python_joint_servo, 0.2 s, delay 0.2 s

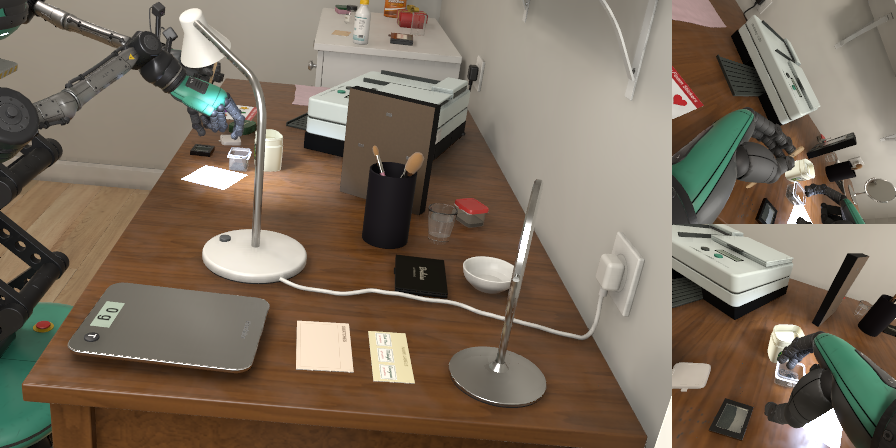R joints 42 19 -60 109 3 -75 80, 500 64 68, 16 36 -92, 98 -14 12, 55, tips 15 12 124, 24 82 126, 6 82 125, -10 40 66, -21 39 60. L joints -33 50 11 126 5 0 138, 453 244 142, 54 -84 -3, -82 -53 23, 0, tips 15 -41 124, 24 -54 125, 5 -53 125, -11 -43 56, -22 -42 51. Torso joints 220. Base. Camera 737 -1382 529, 1 91 -41, 100 3 9
right.servo_j([0.733, 0.335, -1.046, 1.903, 0.047, -1.310, 1.402])
right.gripper.move(0.055)
right.move_thumb(0.015, 0.012, 0.124)
right.move_index(0.024, 0.082, 0.126)
right.move_middle(0.006, 0.082, 0.125)
right.move_ring(-0.010, 0.040, 0.066)
right.move_little(-0.021, 0.039, 0.060)
left.servo_j([-0.575, 0.875, 0.186, 2.206, 0.095, -0.004, 2.412])
left.gripper.move(0.000)
left.move_thumb(0.015, -0.041, 0.124)
left.move_index(0.024, -0.054, 0.125)
left.move_middle(0.005, -0.053, 0.125)
left.move_ring(-0.011, -0.043, 0.056)
left.move_little(-0.022, -0.042, 0.051)
torso.move(0.220)
base.move(0.000, 0.000, 0.000)

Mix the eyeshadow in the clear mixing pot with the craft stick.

right.servo_j([0.575, 0.494, -0.917, 1.941, 0.000, -0.940, 1.558])
right.move_index(0.024, 0.083, 0.126)
right.move_little(-0.021, 0.039, 0.059)
left.move_thumb(0.016, -0.059, 0.117)
left.move_index(0.022, -0.045, 0.122)
left.move_middle(0.005, -0.044, 0.120)
